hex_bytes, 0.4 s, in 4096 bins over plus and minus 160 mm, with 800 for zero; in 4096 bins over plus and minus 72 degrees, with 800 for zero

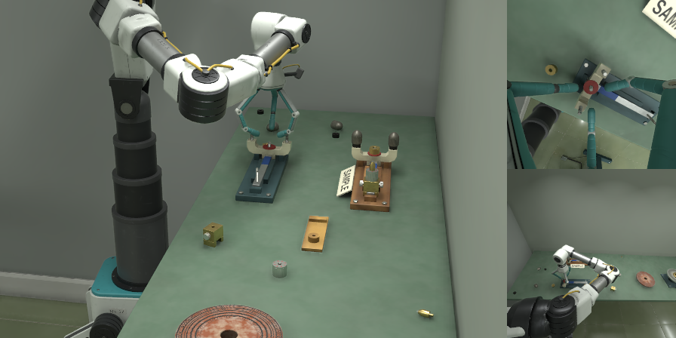R 38 723 1851, 0 100 0, -18 0 -98, 52, tips 0 -32 172, 28 16 172, -29 16 173. Base. Camera 795, 0 40 92, 100 1 0

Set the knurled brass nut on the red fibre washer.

8057FE678800800800B3C800800800800800800800800800800800800
